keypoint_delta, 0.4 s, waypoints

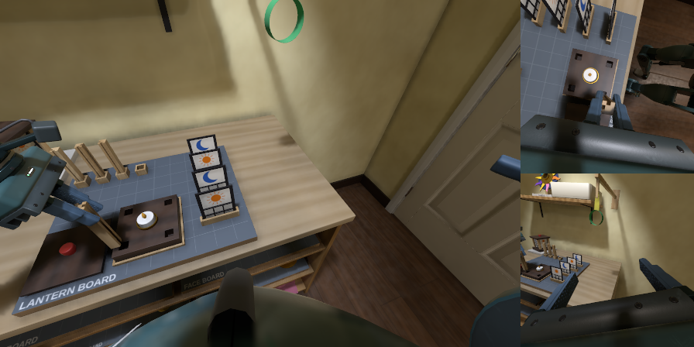R 322 131 199, -57 7 82, 77 -33 56, 110. L -303 302 212, 38 92 13, 33 0 -95, 18. Base. Camera 477, 0 69 72, 100 0 0

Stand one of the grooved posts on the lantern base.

L504505502498499507503499492 B500500500
